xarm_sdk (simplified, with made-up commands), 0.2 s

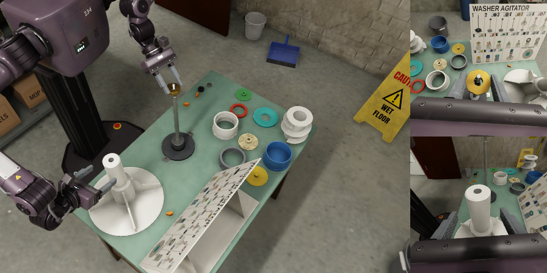R 443 -361 977, 0 91 -42, 100 0 0, 81. L 486 1 1067, 67 -23 -70, -32 -95 0, 44. Base. Camera 954 -664 1915, -26 52 -82, 88 48 2
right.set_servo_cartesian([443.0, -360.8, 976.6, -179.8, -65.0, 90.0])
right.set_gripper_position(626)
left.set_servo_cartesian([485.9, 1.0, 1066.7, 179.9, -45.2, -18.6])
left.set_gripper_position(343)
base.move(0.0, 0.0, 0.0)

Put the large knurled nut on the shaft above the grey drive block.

right.set_servo_cartesian([442.7, -360.8, 976.8, -179.8, -65.0, 90.0])
left.set_servo_cartesian([486.0, 1.6, 1049.9, 180.0, -45.2, -18.6])
left.set_gripper_position(268)
base.move(0.0, -0.1, 0.0)
